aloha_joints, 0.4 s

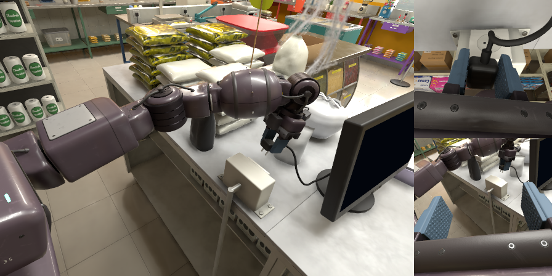R joints 23 79 70 140 -62 63 23, 332 -287 392, 66 74 -7, 75 -66 4, 94. L joints 113 26 -69 40 -80 114 27, 759 38 144, -27 4 -96, -23 -97 3, 35. Torso joints 185. Camera 288 -226 548, 51 60 -62, 79 -61 6
[1.972, 0.455, -1.204, 0.690, -1.399, 1.982, 0.472, 0.38, 0.408, 1.372, 1.225, 2.446, -1.090, 1.097, 0.407, 1.00, 0.185]

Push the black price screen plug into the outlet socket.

[2.054, 0.455, -1.570, 0.662, -0.903, 2.011, 0.697, 0.00, 0.408, 1.373, 1.226, 2.446, -1.090, 1.096, 0.408, 1.00, 0.185]
